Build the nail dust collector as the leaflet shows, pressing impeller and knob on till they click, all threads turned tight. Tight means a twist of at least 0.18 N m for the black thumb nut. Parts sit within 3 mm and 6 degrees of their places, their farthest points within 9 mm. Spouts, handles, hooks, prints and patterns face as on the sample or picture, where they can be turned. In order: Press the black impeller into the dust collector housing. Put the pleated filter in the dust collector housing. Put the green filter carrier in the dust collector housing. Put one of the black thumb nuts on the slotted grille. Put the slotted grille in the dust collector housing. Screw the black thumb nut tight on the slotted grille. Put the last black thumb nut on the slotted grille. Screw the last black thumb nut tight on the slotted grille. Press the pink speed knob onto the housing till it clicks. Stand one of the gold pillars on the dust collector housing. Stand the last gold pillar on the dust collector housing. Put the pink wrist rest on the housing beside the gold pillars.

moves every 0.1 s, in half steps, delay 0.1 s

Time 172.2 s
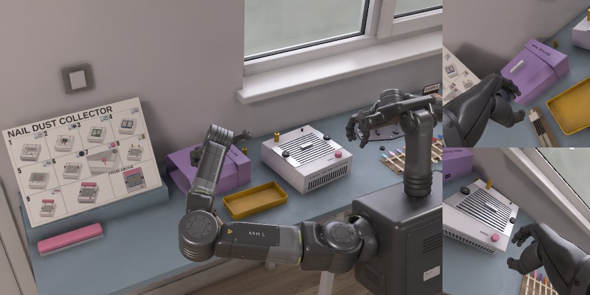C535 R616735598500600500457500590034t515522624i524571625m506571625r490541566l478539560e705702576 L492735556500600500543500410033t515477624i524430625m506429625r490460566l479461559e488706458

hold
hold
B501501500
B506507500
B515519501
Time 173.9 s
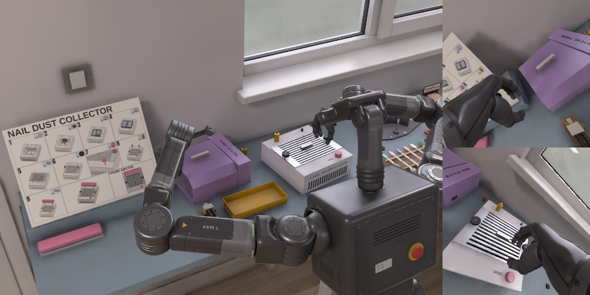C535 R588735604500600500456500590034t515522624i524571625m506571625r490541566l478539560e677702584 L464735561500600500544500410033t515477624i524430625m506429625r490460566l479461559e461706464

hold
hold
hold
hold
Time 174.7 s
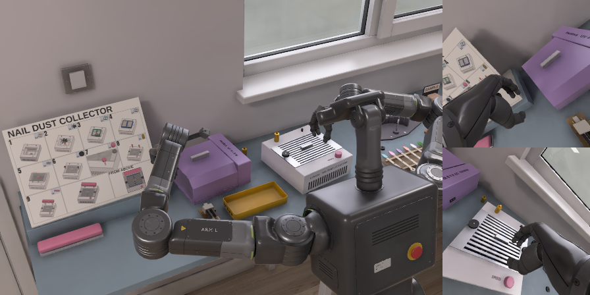C535 R586734606500600500456500590035t515522624i524572625m506571625r490541566l478539560e676702584 L459735559499600502544502410044t515482624i524423625m506424625r490460566l479461559e461707461

R412518440 L404502444509500505500
R405518437e398490524 L401504441509500505500
R403518449e393490518 L404502442509500505500
R397516470e388492511 L402502443509500505500
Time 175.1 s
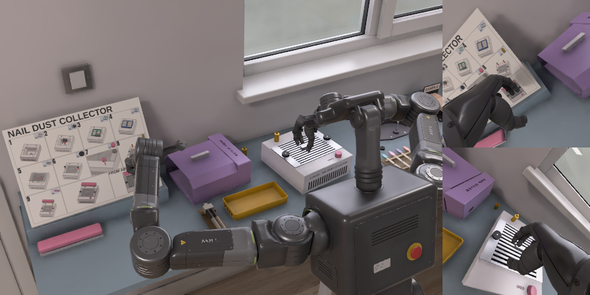C535 R569738596500600500456500590035t515522624i524572625m506571625r490541566l478539560e660701589 L440736549497600507544508410057t515489624i524417625m506417625r490460566l479461559e462709449

R394512497 L404502442509500505500
R396506523 L402502443510500506500
R403502547 L404502442510500506500
R410498563 L404502444510500506500
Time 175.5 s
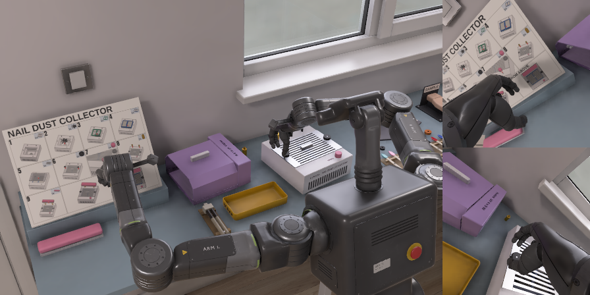C535 R548740597500600499456501590035t515521624i524572625m506571625r490541566l478539560e639700591 L421737539494599513543515411058t515490624i524417625m506417625r490460566l479461559e463711441

R413496573501502502500e420500485 L404502444509500505500
R416496575e418500482 L404502444509500505500
R420504578e416504478 L404504442510500506500
R431516582e420516476 L407512445510500506500
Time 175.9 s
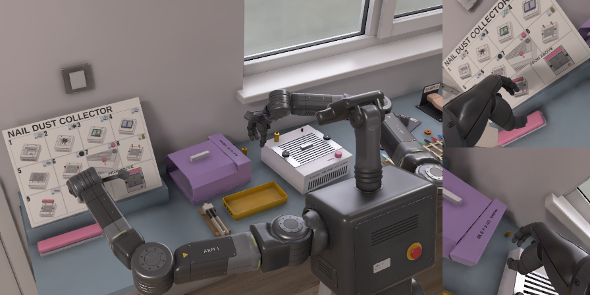C535 R531740611501600499456501590035t515521624i524572625m506571625r490541566l478539560e623700588 L402738528491598520542521412058t515490624i524417625m506417625r490460566l479461559e464711439

R450534586 L420532454510500506500
R474546581 L441554464510500506500
R496552566 L466564476507498505500
R507542548 L487552486504498505500
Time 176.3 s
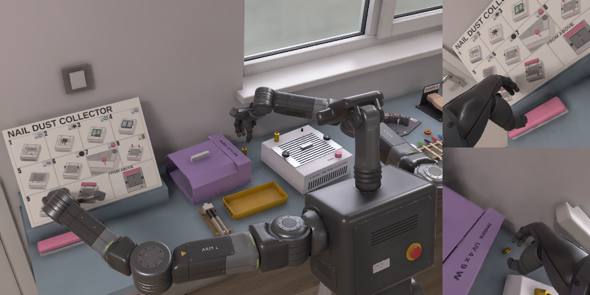C535 R521747626501600499456501590035t515522624i524572625m506571625r490541566l478539560e610705584 L386746520488596526541529414058t515490624i524417625m506417625r490460566l479461559e463713441

R509522524 L500530496
R507508510 L503510496501500502500
hold
hold
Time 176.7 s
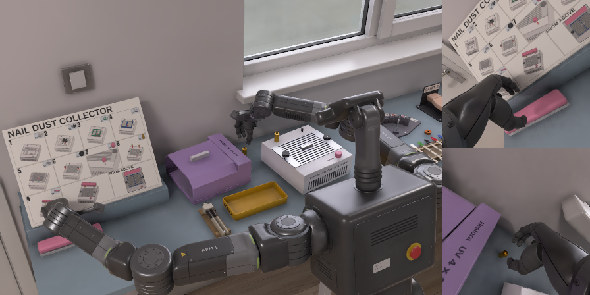C535 R522752631500600500456500590035t515521624i524572625m506571625r490541566l478539560e609708584 L385752520486595528541531414058t515490624i524417625m506417625r490460566l479461559e463715440

L504496500
hold
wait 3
R504496500 L504496500
hold
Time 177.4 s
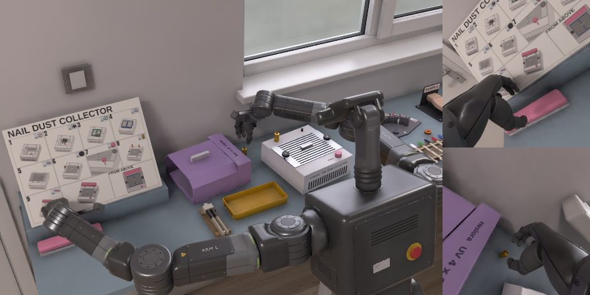C535 R522752631500600500456500590035t515521624i524572625m506571625r490541566l478539560e609709584 L385752520486595527542531414058t515490624i524417625m506417625r490460566l479461559e463715440

R504496500 L504494500
hold
L504496500
hold
R504508498
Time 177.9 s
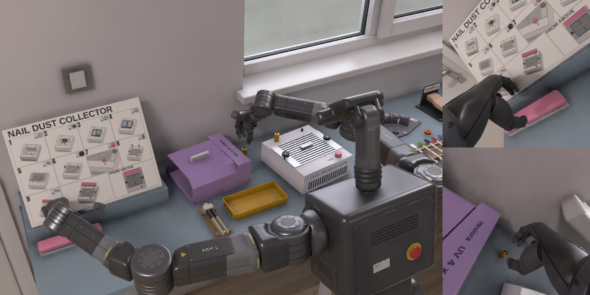C535 R522752631500600500456500590035t515521624i524572625m506571625r490541566l478539560e610708584 L386752520486595528542531414058t515490624i524417625m506417625r490460566l479461559e463714440

R502530499
R502548499
R502556499
R502546499
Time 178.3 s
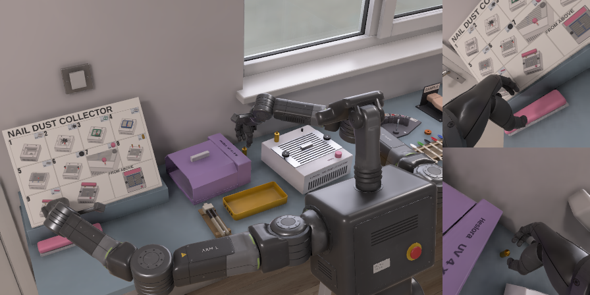C535 R522757631500600500456500590035t515521624i524572625m506571625r490541566l478539560e610711585 L386752520486595527542531414058t515490624i524417625m506417625r490460566l479461559e463714440

R504536498e495514498
R504522498
hold
hold
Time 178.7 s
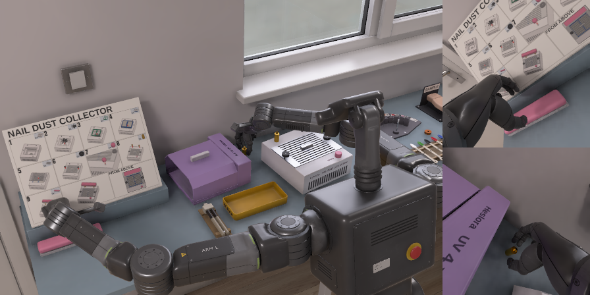C535 R522765631500600500456500590035t515521624i524572625m506571625r490541566l478539560e610715585 L386752520486595528542531414058t515490624i524417625m506417625r490460566l479461559e463714440

hold
Rt500503500i500498500m500497500
Rt500505500i500496500m500495500
hold
Rt500504500i500496500m500495500
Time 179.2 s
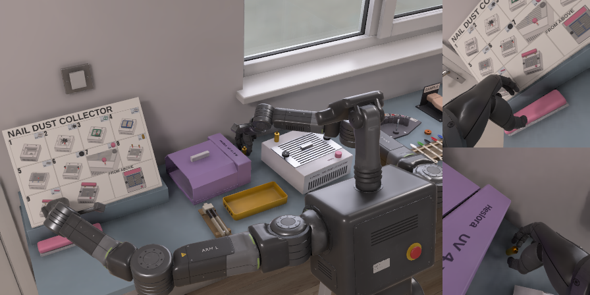C535 R522765631500600500456500590029t515525624i524569625m506568625r490541566l478539560e610715585 L386752520486595527542531414058t515490624i524417625m506417625r490460566l479461559e463714440

R502498499t500504500i500496500m500495500
Rt500504500i500496500m500495500
Rt500504500i500496500m500495500
Rt500504500i500496500m500495500
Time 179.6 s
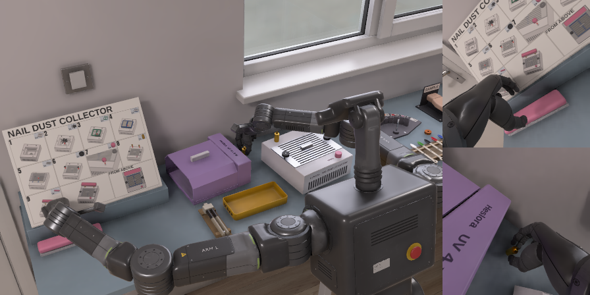C535 R522765631500600500456500590019t515529624i524565625m506562625r490541566l478539560e610715585 L386752520486595527542531414058t515490624i524417625m506417625r490460566l479461559e463714440

Rt500504500i500496500m500495500
Rt500504500i500496500m500495500
Rt500499500i500495500m500495500
Rt500504499i499499500m500499499
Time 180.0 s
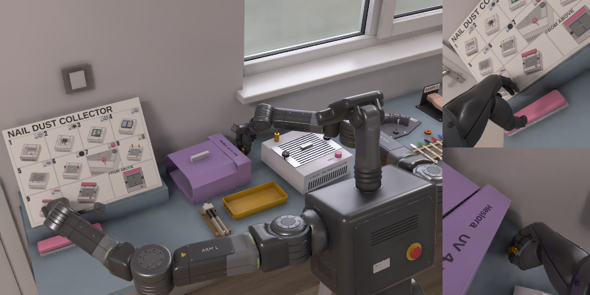C535 R522765631500600500456500590012t515532625i524561625m506557626r490541566l478539560e610715585 L386752520486595527542531414058t515490624i524417625m506417625r490460566l479461559e463714440

Rt501511496i499497498m500497497r500500498l501501498
Rt502520493i498495497m500495496r500500497
Ri498492497m500493496l501500497
Rt501516495i498491497m500492497r500500497l501500497
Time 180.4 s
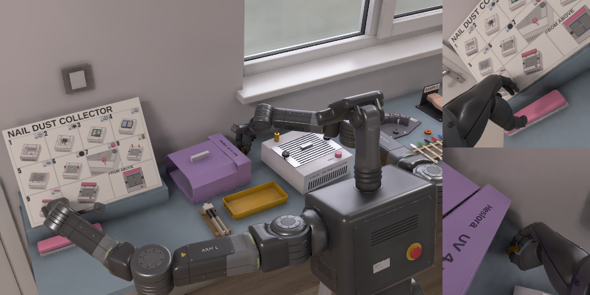C535 R522765631500600500456500590009t516535623i524561625m506557625r490541564l479539558e610715585 L386752520486595527542531414058t515490624i524417625m506417625r490460566l479461559e463714440

Ri498490497r500500497
Rr500500497l500500498
Rr500500497l500500498
hold
R504486498r500501497l500501498
